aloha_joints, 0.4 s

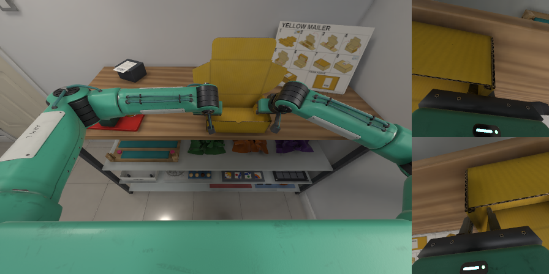R joints 63 55 -66 120 47 -80 62, 614 -254 909, 58 2 -82, 0 100 3, 31. L joints 82 19 -91 104 48 -86 85, 621 -11 893, 56 -2 -83, 3 100 0, 9. Torso joints 572. Base. Head 0 52. Camera 130 -1 1356, 61 0 -79, -1 -100 0
[1.430, 0.328, -1.580, 1.818, 0.829, -1.493, 1.492, 0.08, 1.105, 0.959, -1.152, 2.088, 0.827, -1.391, 1.079, 0.28, 0.572, 0.000, 0.000, 0.000, -0.006, 0.908]

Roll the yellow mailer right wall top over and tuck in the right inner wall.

[1.428, 0.341, -1.589, 1.826, 0.812, -1.488, 1.490, 0.00, 1.105, 0.967, -1.153, 2.080, 0.821, -1.401, 1.076, 0.22, 0.572, 0.000, 0.000, 0.000, -0.007, 0.907]
